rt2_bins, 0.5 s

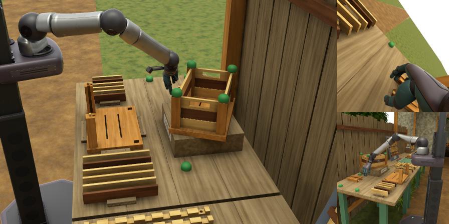R 648 -63 76, 16 -5 -99, 24 97 -1, 49, tips 15 15 124, 24 78 126, 6 79 125, -10 40 66, -21 39 59. Base. Camera -93 -1647 977, 36 78 -51, 91 -42 1

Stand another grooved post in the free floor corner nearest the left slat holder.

0 185 124 123 113 66 130 126 128 128 128 128 128 128 128 128 128 128 128 128 128 128 128 128 128 128
